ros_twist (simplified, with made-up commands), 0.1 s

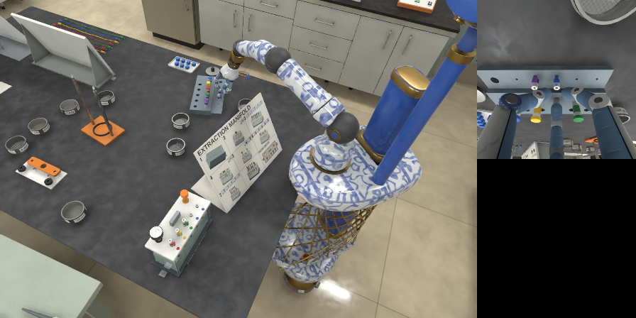R 290 -632 885, 31 -14 -94, 79 59 17, 19, tips 0 -18 146, 15 8 147, -15 9 146. Base. Camera 706 596 1924, -25 -58 -78, -94 35 4

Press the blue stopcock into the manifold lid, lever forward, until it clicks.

twist: {linear: {x: 0.000, y: 0.000, z: 0.000}, angular: {x: 0.00, y: 0.00, z: 0.00}}
gripper: {position: 0.019}
thumb: {thumb_x: 0.000, thumb_y: 0.000, thumb_z: 0.000}
index: {index_x: 0.000, index_y: 0.000, index_z: 0.000}
middle: {middle_x: 0.000, middle_y: 0.000, middle_z: 0.000}
cmd_vel: {linear: {x: 0.000, y: 0.000}, angular: {z: 0.00}}
